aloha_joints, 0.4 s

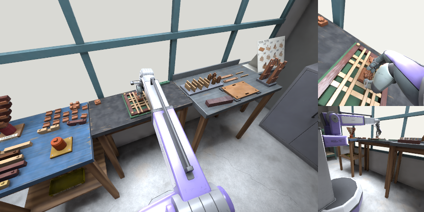R joints 7 98 171 9 -69 -3, 780 -41 889, -11 13 -99, 99 -3 -11, 25, tips 14 23 122, 24 62 122, 7 64 123, -8 29 65, -17 31 56. Torso joints 502. Base. Camera 32 137 1487, 67 -30 -68, -41 -91 0
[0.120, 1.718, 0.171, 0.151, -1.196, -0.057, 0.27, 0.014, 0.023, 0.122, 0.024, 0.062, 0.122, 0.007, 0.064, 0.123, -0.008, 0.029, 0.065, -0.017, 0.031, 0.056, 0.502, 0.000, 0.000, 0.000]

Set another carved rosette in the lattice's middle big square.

[0.118, 1.714, 0.172, 0.136, -1.195, -0.047, 0.11, 0.016, 0.036, 0.119, 0.023, 0.056, 0.121, 0.006, 0.057, 0.121, -0.008, 0.029, 0.064, -0.016, 0.031, 0.057, 0.502, 0.000, 0.000, 0.000]
